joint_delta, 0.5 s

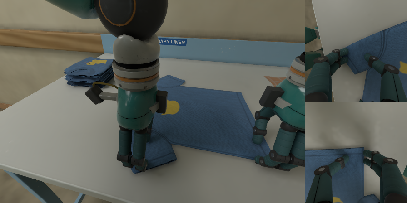R joints 72 51 -76 106 75 -79 -111, 415 -150 818, -1 0 -100, -100 -1 1, 33, tips 0 -26 145, 12 25 147, -12 25 147. L joints 88 45 -95 114 -103 68 91, 355 84 821, 0 0 -100, 100 1 0, 38, tips 0 28 146, 12 -26 147, -12 -27 146. Torso joints 483. Base. Head 14 35. Camera 193 22 1055, 79 20 -58, 25 -97 0

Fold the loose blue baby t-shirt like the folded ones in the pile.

R496498498498494504500502t500499500i500500500m500500500 L496497498496495498500501t500499500i500500500m500500500 B500500500
